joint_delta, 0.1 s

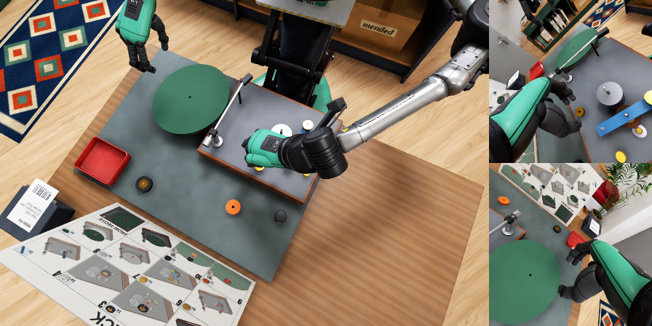R joints 101 75 -73 133 -109 86 -119, 441 -230 1050, 0 0 -100, 100 -8 0, 50, tips 15 14 124, 24 79 125, 6 79 125, -10 40 66, -22 39 60. L joints 113 36 -109 77 -42 66 111, 547 93 976, 1 0 -100, 12 99 0, 38, tips 15 -20 124, 24 -73 125, 6 -73 126, -10 -40 66, -21 -39 60. Torso joints 231. Base. Camera 745 163 1588, -25 -18 -95, -40 92 -6

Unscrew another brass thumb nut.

R500501500501500500500501t500500500i500500500m500500500r500500500l500500500 L473440541387516708270501t500500500m500501500r500500500l500500500 B500500500
